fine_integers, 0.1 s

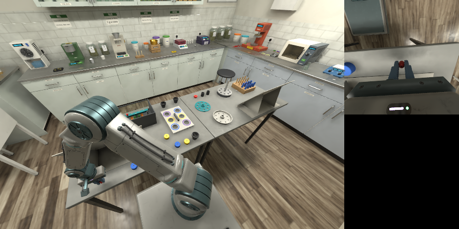R 342 401 894, 1 0 -100, -2 100 0, 15. Base. Camera -3 116 1622, 64 -30 -71, -42 -91 0
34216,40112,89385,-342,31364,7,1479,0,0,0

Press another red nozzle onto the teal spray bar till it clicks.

34686,39477,94168,-322,31384,-7,651,1,0,1
